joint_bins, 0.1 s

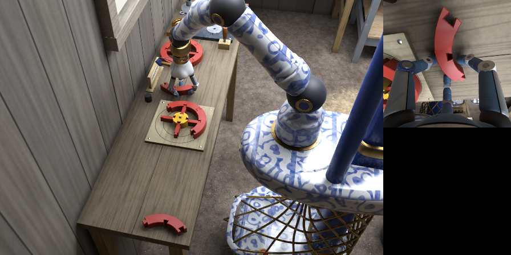R joints 5 43 -26 102 27 42 81, 492 -194 19, 0 0 -100, -59 -81 0, 44, tips 0 -30 147, 26 15 146, -26 15 146. Torso joints 524. Base. Camera 173 880 1047, 17 -65 -74, -97 -24 -2

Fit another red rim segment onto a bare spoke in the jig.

128 128 128 128 128 128 128 70 128 132 128 125 126 128 130 126 128 128 128 128 128
